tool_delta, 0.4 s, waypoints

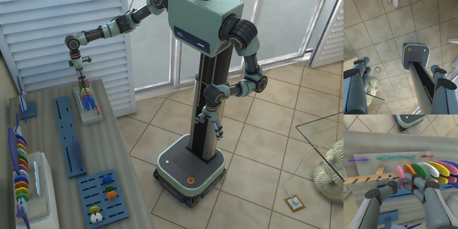R -502 1189 1426, 9 98 -19, 40 -21 -89, 0, tips 0 -4 144, 12 13 147, -12 13 147. L 214 1155 1029, 0 100 0, -73 0 69, 126, tips 0 75 145, 12 -74 147, -12 -74 147. Base. Camera 1375, 2 72 70, 100 -3 0

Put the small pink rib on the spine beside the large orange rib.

R500501501500500500518t500487502i500505498m500505498 L501500500500500500500 B500501500
